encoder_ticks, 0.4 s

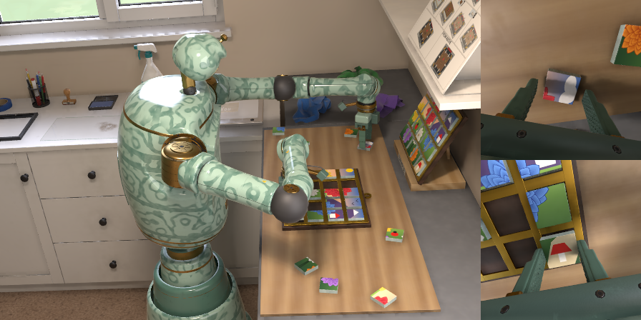R joints 91 33 -92 125 -134 108 58, 370 -102 51, 0 -1 -100, 0 -100 1, 46. L joints 82 31 -63 49 105 -114 27, 636 339 37, 0 -1 -100, 41 91 -1, 64. Torso joints 292. Base. Camera 351 -1604 1099, -8 86 -50, 100 4 -8
3087,2426,999,3471,527,3279,2705,46,2981,2404,1331,2602,3248,754,2350,64,292,0,0,2048

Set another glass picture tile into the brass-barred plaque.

3073,2426,988,3466,513,3266,2708,44,2971,2399,1332,2592,3233,772,2335,44,292,0,0,2048
